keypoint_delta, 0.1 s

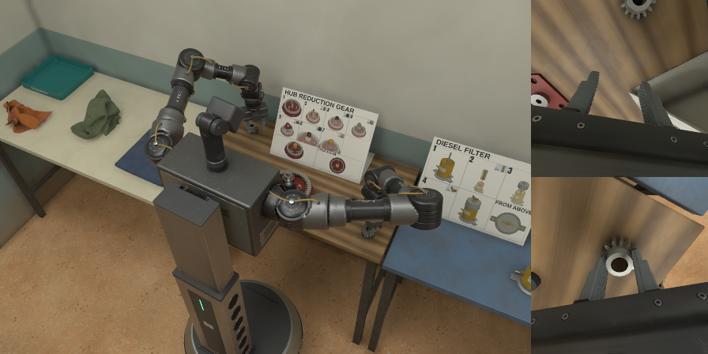R 299 1531 1070, 0 100 0, 15 0 -99, 33. L -129 1459 1572, 0 100 -1, 96 0 29, 54. Base. Camera 1565, -5 75 66, 100 6 0

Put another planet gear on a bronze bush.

R500500500505500467495500533 L486506554500500503500500500 B500500500
